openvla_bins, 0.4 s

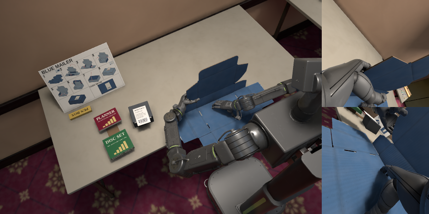R 373 39 1505, 7 50 86, -86 -41 31, 81, tips 13 -31 88, 18 110 90, 4 112 90, -11 111 88, -26 105 69. L 194 -61 1398, 94 -34 -3, 21 64 -74, 50, tips 13 -8 104, 17 -71 105, 3 -71 105, -10 -71 102, -23 -72 92. Base. Camera 2112, -9 -49 -87

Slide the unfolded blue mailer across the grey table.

128 128 128 127 128 127 255 128 128 128 128 128 128 127 127 129 128 128 128 128 128 128 142 158 120 172 100 140 159 128 128 128 128 128 128 128 128 128 128 129 129 128 127 127 128 128 128
